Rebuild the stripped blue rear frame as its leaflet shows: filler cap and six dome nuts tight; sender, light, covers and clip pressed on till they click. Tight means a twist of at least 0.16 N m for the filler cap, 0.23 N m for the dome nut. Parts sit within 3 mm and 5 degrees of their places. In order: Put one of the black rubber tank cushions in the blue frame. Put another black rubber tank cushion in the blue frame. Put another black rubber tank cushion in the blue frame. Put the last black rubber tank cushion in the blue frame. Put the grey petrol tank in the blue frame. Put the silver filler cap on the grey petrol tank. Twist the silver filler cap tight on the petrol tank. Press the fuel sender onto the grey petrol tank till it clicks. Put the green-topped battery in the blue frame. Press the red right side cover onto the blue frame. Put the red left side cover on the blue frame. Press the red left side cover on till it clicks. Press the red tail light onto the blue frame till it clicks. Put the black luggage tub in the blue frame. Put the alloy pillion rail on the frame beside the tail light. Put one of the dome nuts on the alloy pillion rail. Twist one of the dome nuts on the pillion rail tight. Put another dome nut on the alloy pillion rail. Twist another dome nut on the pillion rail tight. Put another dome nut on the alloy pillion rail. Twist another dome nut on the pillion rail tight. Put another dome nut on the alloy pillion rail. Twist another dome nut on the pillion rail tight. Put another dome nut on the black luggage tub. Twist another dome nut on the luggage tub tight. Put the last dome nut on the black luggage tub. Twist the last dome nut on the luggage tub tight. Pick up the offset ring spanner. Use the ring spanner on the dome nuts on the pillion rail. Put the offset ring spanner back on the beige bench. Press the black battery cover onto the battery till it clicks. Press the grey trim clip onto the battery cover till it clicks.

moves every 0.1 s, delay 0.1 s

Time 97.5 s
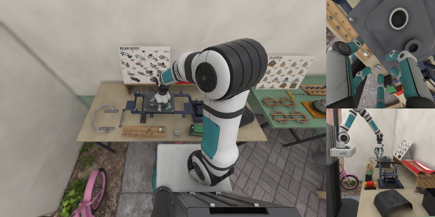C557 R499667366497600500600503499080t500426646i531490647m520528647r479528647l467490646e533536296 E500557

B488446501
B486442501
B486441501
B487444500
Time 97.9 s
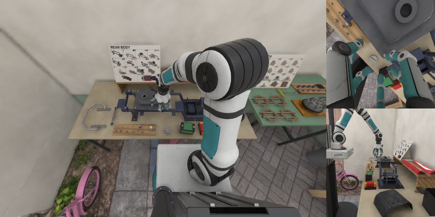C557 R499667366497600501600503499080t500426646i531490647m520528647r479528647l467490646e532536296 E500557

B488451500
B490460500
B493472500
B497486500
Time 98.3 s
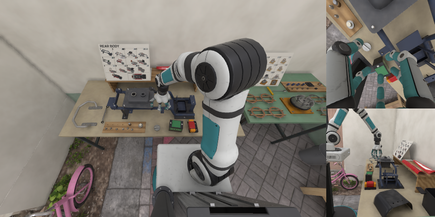C557 R498667366497600501600503499080t500426646i531490647m520528647r479528647l467490646e530536297 E500557

hold
hold
hold
hold
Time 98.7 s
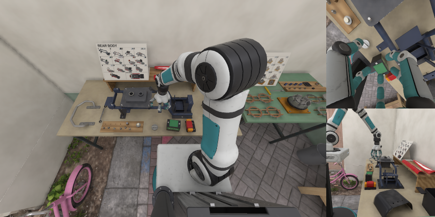C557 R498667366497600501600503499080t500426646i531490647m520528647r479528647l467490646e531536296 E500557

hold
R500490497500491500500t500510501i507497500m503504500r497504500l495498501
R498481495501481500500t500513501
R496473494501473500500t500514500i506498500
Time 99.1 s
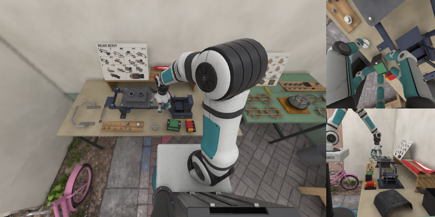C557 R498664366497600500600503508079t500432647i534489647m521530647r478530647l465489647e532535294 E500557

R496468492501467500500t500512500l498499500
R496465493501464499500t500511500
R496464492501463499500t500511500
R495464492500462500500t500511500
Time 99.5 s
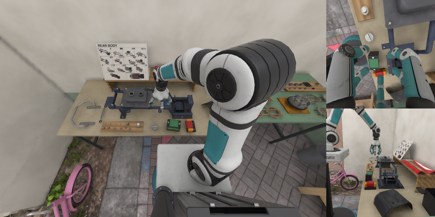C557 R496653363497600501588502548073t500446647i538488647m523532647r477532647l463488647e535532287 E500557

R495463492500462500500t500506500
R495465492501462499500t500506500
R495468491501462499500t500503499i497501499m499497499r502498499l503501499
R495474492500462499500t500504500i500500499m501500500r500500499l500500499
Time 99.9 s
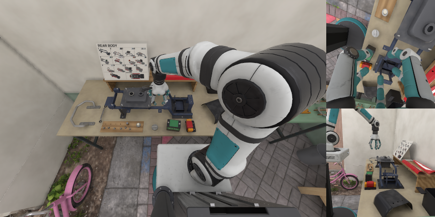C557 R493638360498600501548500588066t500456647i538488647m523532647r477532647l462488647e538530279 E500557

R495481492500462500500t500502500i501500500r500501500l499500500
R495490492500462500500m501501500
R495498492500462500500
R495508493501463499500
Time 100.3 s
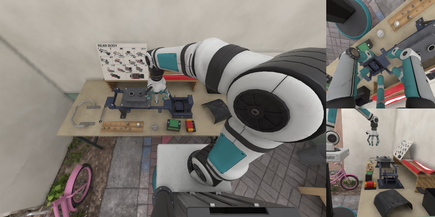C557 R491630357498600500494499600064t500460647i538488646m524532647r477532647l462488646e540529275 E500557

R495519493501464499500
R496533492500465500500
R495546493500466500500
R496555493500468500500
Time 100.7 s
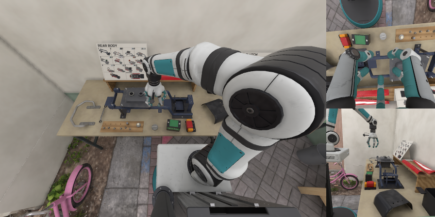C557 R488640354499600500438499579064t500460647i538488647m524532647r477532647l462488647e536530279 E500557

R496559493500469500500
R496560493501469500500
R496561493501468500500
R496561493501468500500
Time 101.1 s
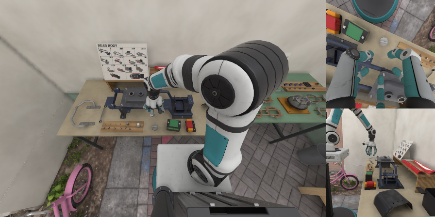C557 R486663351500600500412500547064t500460647i538488647m524532647r477532647l462488647e530533288 E500557

R496560493501469501500
R496560493500469501500
R496558493500470500500
R496552494501475500500
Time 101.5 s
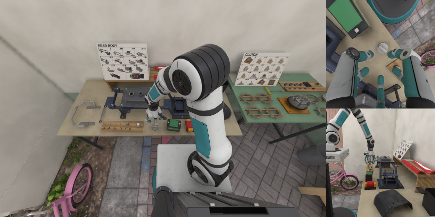C557 R484689349500600499400500502064t500460647i538488647m524532647r477532647l462488647e518542302 E500557

R497545495501480501500
R499534497501487501500
R501525498501494500500
R501516499500498500500
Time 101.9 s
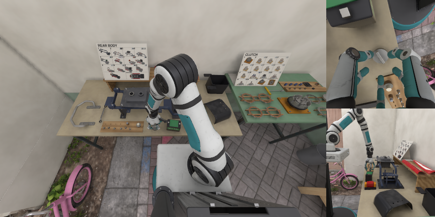C557 R483709347500600500404500472064t500460647i538488647m524532647r477532647l462488647e509554313 E500557

R500511499
R500505499
R501501499
hold
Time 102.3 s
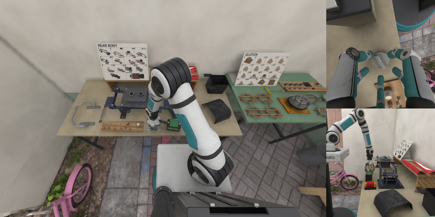C557 R482715347500600499405500470064t500460647i538488647m524532647r477532647l462488647e506558316 E500557

hold
hold
R500505499
R500512499
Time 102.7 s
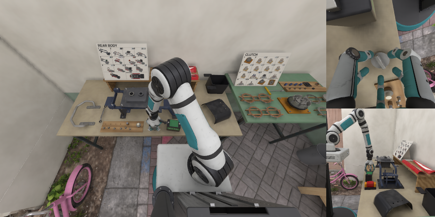C557 R482715347500600500404500470064t500460647i538488647m524532647r477532647l462488647e506558316 E500557

R501514499
R501513500
R501510500
R501507499
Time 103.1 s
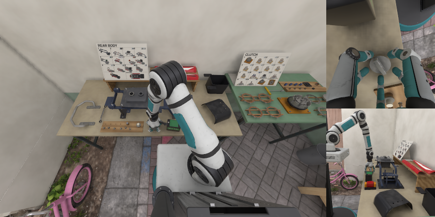C557 R482721347500600499404500470064t500460647i538488647m524532647r477532647l462488647e504562319 E500557

hold
hold
hold
Rt500504500i497501500m498497500r502497500l503501500
Rt500506500i495501500m497496500r503495500l505502500
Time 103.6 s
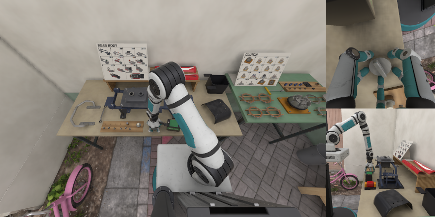C557 R482723347500600500404500470064t500460647i538488647m524532647r477532647l462488647e503564320 E500557

Rt500506500m497496500
Rt500506500i495501500m497496500r503495500l505502500
Rt500503500i495502500m497496500r500499500l505501500
Rt500500499i495502500m499499500l501500500
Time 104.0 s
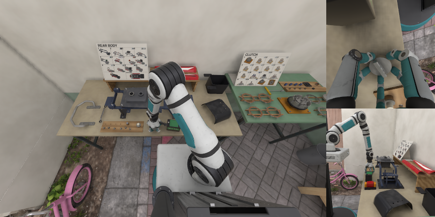C557 R482723347500600500404500470053t500466647i533489647m521528647r479529647l466489647e503564320 E500557

Rt500505498i496502498m497496498r504495498l505502498
Rt500512496i488504495m492489495r510487494l514504494
Rt500517494i481506491m487483491r514480490l522507490
Rt500518492i478507489m486481489r515479488l524508489
Rm486481489
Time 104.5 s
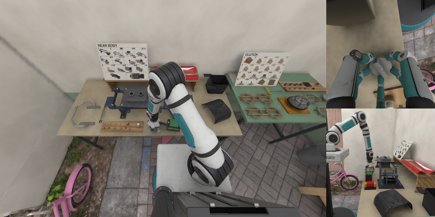C557 R482723347500600500404500470050t500468647i531490646m520527646r481527647l468490646e503564320 E500557

Ri479506490r514479489l522507490
Rt500517493
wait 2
R500484501501499500500
R499467502501498500500
R497452503500496501500
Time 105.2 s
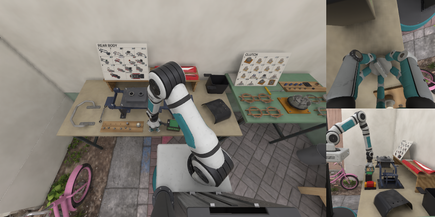C557 R482721347500600500405500470050t500468647i531490646m519527646r481527647l468490646e504562319 E500557

R495444505500494500500
R494438507500493500500
R493436508500492500500
R493436509499492500500
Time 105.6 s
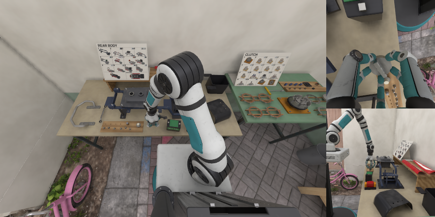C557 R480698349499600501407500462050t500468647i531490646m519527646r481527647l469490646e513548307 E500557

R492436510499492500500
R489441512500489500500
R486449516500485499500
R479463524500479499500
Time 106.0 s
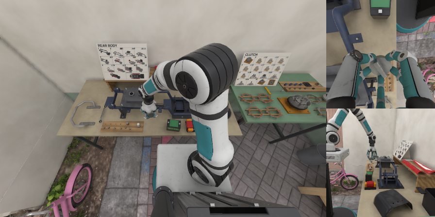C557 R476671354499600500413499450050t500468647i530490646m519527646r481527647l469490646e521538296 E500557

R473476532500473500500
R467488538500466500500
R463495542500462500500
R461499544500461500500
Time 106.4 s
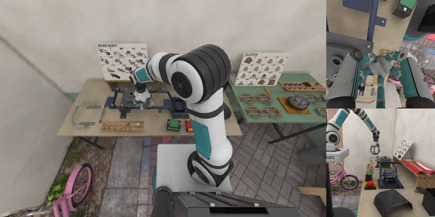C557 R465660367500600500439500421050t500468647i530490646m519527646r481527647l469490646e518541300 E500557

R461499545500461501500r513478489l522508490
R461499544501461501500
R462499543501462501500
R467500537501466500500
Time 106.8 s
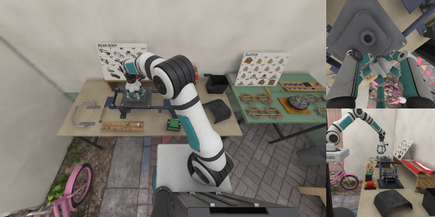C557 R448660386500600499492499400050t500468647i530490646m519527646r481527647l468490646e506556313 E500557

R473503530501472501500
R482505519501482501500
R491507511501490501500
R497507504501495501500
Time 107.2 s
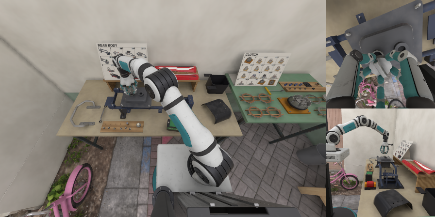C557 R436662400501600500534499406050t500468647i530490646m519527646r481527647l468490646e498574323 E500557

R500507500
hold
R501500499
hold
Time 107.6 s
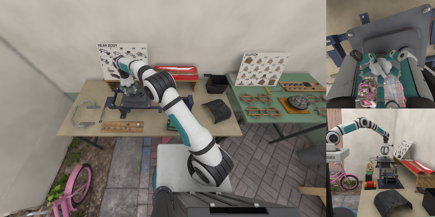C557 R435665401500600500537500407050t500468647i530490646m519527646r481527647l468490646e497575324 E500557

hold
hold
R500503499499500499500
R500508500
R500510499499500499500
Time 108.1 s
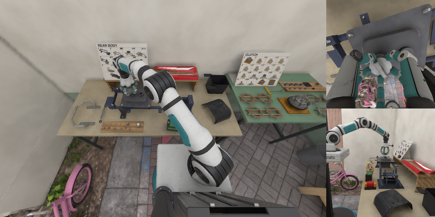C557 R435665401500600500537500407050t500468647i530490646m519527646r481527647l468490646e497576325 E500557

R501506499
hold
hold
hold
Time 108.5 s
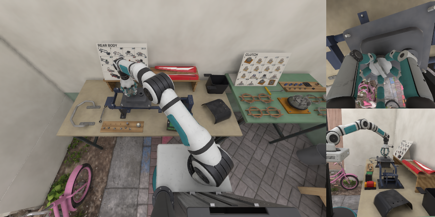C557 R435669401501600499537498407050t500468647i530490646m519527646r481527647l468490646e496579325 E500557

R501500499
R501503499
R501504499
R501504499
R501503499
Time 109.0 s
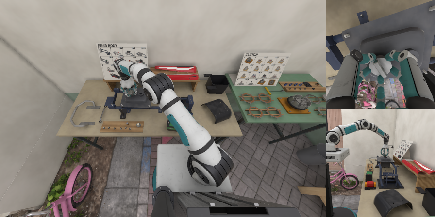C557 R435670402501600499537498407050t500468647i530490646m519527646r481527647l468490646e496580326 E500557

hold
R501500499
Ri479505490l522508489
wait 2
R501500499500507500500
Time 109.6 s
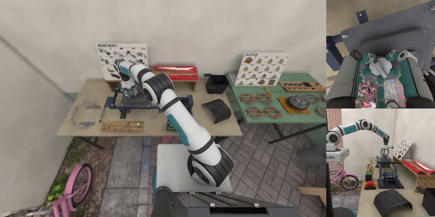C557 R435671402501600499537498407050t500468646i530490646m519527646r481527647l469490646e496580326 E500557

R501500499500521500500
R501500499500532499500
R500499499501537499500
R500499499501538499500
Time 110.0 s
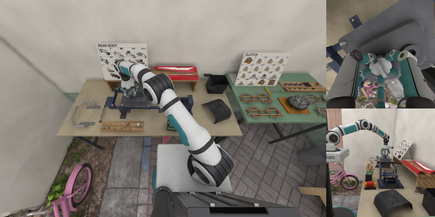C557 R435672402501600498511498401050t500468646i530490646m520526646r481527647l468491646e496580326 E500557

R501499499501538500500
R501499499500537500500
R500499499500537499500
R500500499501537499500
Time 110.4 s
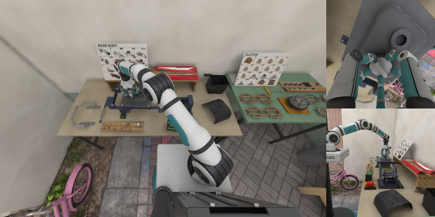C557 R435672402501600498452499412050t500468647i531490646m520526646r481527647l469491646e496580326 E500557

R500499499501537499500i478506490m485481489r511478489l522507490
R501499499500537499500
R501500500500538499500
R501500500501538499500
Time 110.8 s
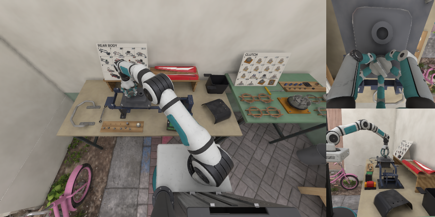C557 R435672402501600498417500444049t500468647i531489646m520526646r481527646l469491646e496580326 E500557

R501499499501537499500
R501499499501537500500
R501500500500537500500i478508489m484482489l521507490
R501499500500537499500
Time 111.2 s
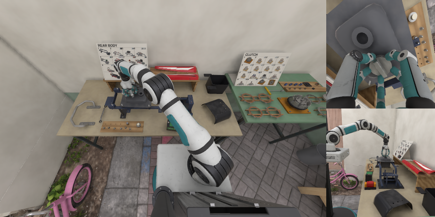C557 R435672402501600499400501496049t500467647i531489646m520526646r481527646l469490646e496580326 E500557

R501499500500537499500
R501499500501537499500
R501499500501537499500
R501500500501537500500
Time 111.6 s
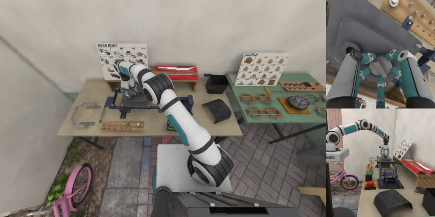C557 R435672402501600499412502548049t500467647i531490646m520526646r481526646l469490646e496580326 E500557

R501500500500538500500
R501499500500538500500
R501499500500537499500
R501500500501537499500
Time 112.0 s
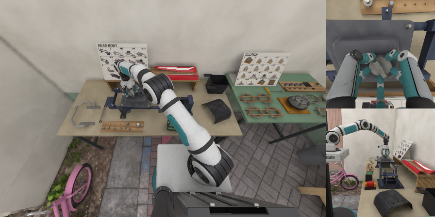C557 R435672402501600498451502587049t500467647i531490646m519526646r481526646l468489646e496580326 E500557

R501500499501537499500i479507490m486482490r511480490l522508490
R502499499501537500500
R502499500500537500500
R502499499500537500500
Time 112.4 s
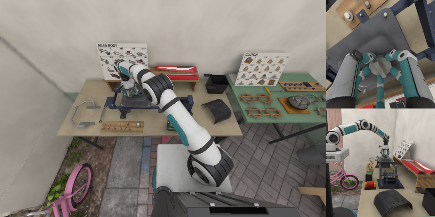C557 R435672402501600499503501600049t500467647i530490646m519526646r480526646l468489646e496580326 E500557

R501499499500537499500
R501500499501537499500
R501499499501537499500t500518492i479506491m487482490r512480490
R502499499501537500500
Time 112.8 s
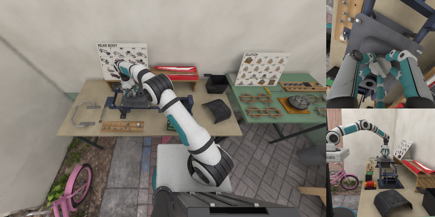C557 R435672402501600499555500584049t500467647i530490646m518526646r480526646l468489646e496580326 E500557

R501499499500537500500
R501500499500537500500
R501500499501537499500
R501500499501537499500
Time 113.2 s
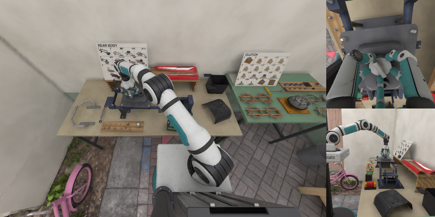C557 R435672402501600498590500543049t500467647i530490646m518526646r480526646l468489646e496581326 E500557

R501500499501537499500
R501500499500537500500i480504491r513480489l523509489
R501500499500536500500
R501500499501536499500
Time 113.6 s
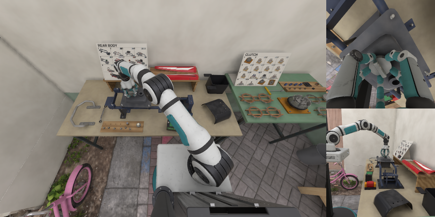C557 R435672402501600498599499489049t500468647i530490646m518526646r480527647l468490646e496581326 E500557

R501500498501537499500
R501500499501530500500
R501500499500516500500
hold
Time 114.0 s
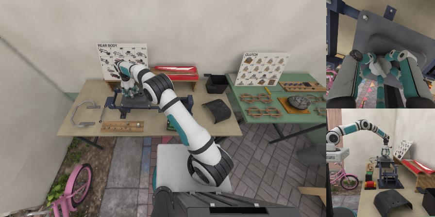C557 R435672402501600499582499443049t500468647i530490646m519526646r480527646l468490646e496580326 E500557

hold
R501499499t500514494i483504493m490485492r510483492l519506492
R500499499t500505498i493502498m496494498r504493498l507502498
R500499499500499500500t500499500i500500501m500500501r500500501l500500501
Ri500499500m500501500r499500500l499500500
R500499499500498500500t500499500i500499499m500500499r500500499
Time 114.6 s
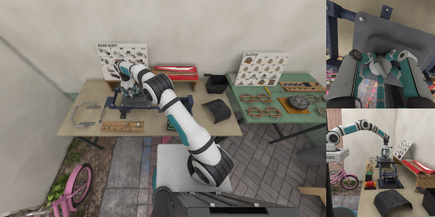C557 R435672402501600498580498439053t500466647i531490647m520528647r479529648l467490647e496580326 E500557

R501499499500494500500t500499500i500499499m500500499r500500499l499500499
R501499498500477500500t500497499i502499499m501501499r499501499l498499499
R501499499500458501500t500495500i505498500m503503500r497503500l495498500
R501499499500448501500i506498500m504504500r497504499
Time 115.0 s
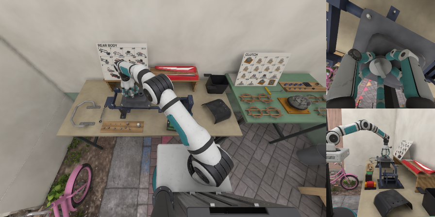C557 R435672402502600498591498460056t500464646i533489646m521529646r478530647l465489646e496581326 E500557

R501498499499446501500i504499501m503503500r499502500l498499500
R501498498499460501500m501501500
R501499499500481500500
hold
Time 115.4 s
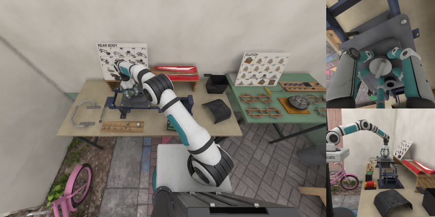C557 R435672402501600498597499523063t500461647i538487647m524532646r477532646l462488646e496581326 E500557

hold
Rt500501500m500501500
Rt500504500i496501500m498498500r502497500l503501500
Rt500505500i495502500m498497500r503496500l504501500
Rt500505500r503496500l504501500
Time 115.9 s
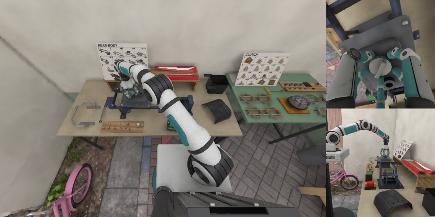C557 R435672402502600499597499524060t500463647i536488647m523532646r478531647l463488646e496581326 E500557

Rt500505500i495502500m498497500r503496500l504501500
Rt500501500i495502500m498497500r500500499l504501500
Ri495502500m498497501r500500499l499500500
Ri500500499m498497501
Rt500503499i497501499m499499500r501498500l503501499
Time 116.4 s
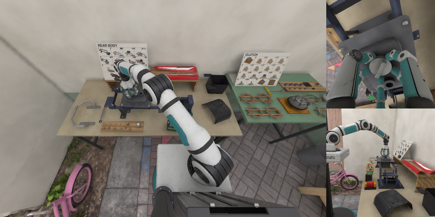C557 R435672402502600499597499524054t500466647i531490647m520528647r479530646l465489647e496581326 E500557

Rt500508497i491503496m496494496r506492497l511503496
Rt500513495i484505493m491488493r510486494l517505494
Rt500515494i481506491m489485492r511484492l519506492
Rt500514495i482506492m490486493r511485493l518505493
hold
hold
Rr510485493
hold
R502497499
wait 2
R502497499500516500500
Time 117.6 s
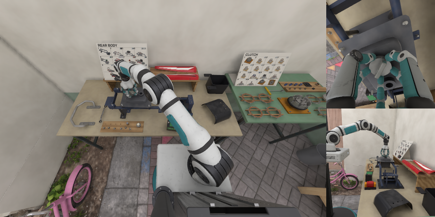C557 R435672402502600499597499524050t500468647i530490646m519527646r480528646l467490646e496581326 E500557

R502497499501532500500
R502497499501539500500
R502497498501538499500
R502497498500529499500
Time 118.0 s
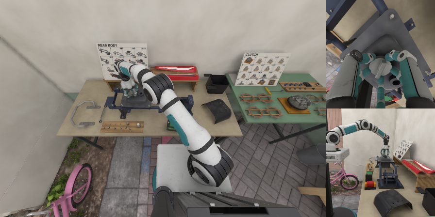C557 R435672402501600499599499488050t500468647i530489646m520526646r481529646l467491646e496580326 E500557

R502497498500520500500i483509492m487488493r508484493l519502493
R502497499501516500500i483511492m486489493r507483493l519501493
R502497499501515500500
R501497498500514499500i485513493m485490493r505482493l520500493
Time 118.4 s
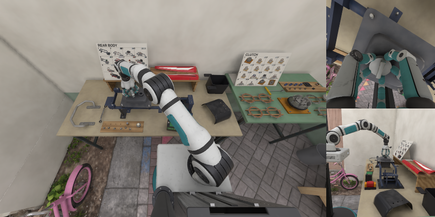C557 R435672402501600499589499455050t500468647i529487646m522524646r483530646l467492646e496580326 E500557

R501497498500514499500i485514492m484491493r503480493l520498493
R501498498500510500500m483493493r502479493l521496492
Ri485514492m483492493r504481493l521494493
hold
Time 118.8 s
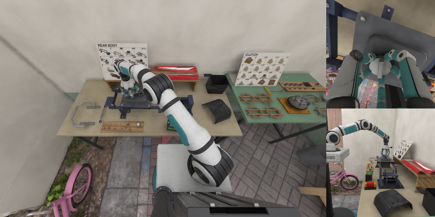C557 R435672402501600498581498441050t500468647i529488646m522525646r482529646l467492646e496580326 E500557

hold
Rt500507497i492506497m492495497r503491497l510500497
Rt500499500i499500500m500499500r501500500l500501500
Ri501500500m501500500r500501500l499501500
Rr499500500
